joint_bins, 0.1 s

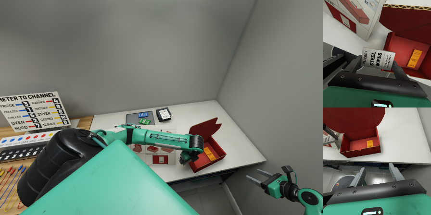R joints 13 24 -14 96 60 -72 -49, 594 -185 183, 31 63 -71, 89 -45 0, 70. L joints 32 31 -63 108 36 -97 128, 465 134 137, 7 8 -99, 92 -40 3, 89. Torso joints 914. Base. Head 40 42. Camera 119 53 861, 56 48 -68, 65 -76 0

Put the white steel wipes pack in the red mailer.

128 128 128 128 128 128 128 163 135 120 128 111 131 130 119 173 128 128 128 128 128 128
